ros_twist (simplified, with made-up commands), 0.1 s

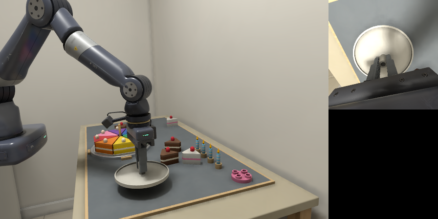R 552 -247 70, 0 0 -100, -25 97 0, 18. Base. Camera 540 -864 348, 13 97 -19, 99 -15 -5

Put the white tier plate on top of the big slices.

twist: {linear: {x: -0.065, y: 0.263, z: 0.112}, angular: {x: -0.02, y: -0.01, z: -0.12}}
gripper: {position: 0.013}
cmd_vel: {linear: {x: 0.000, y: 0.000}, angular: {z: 0.00}}
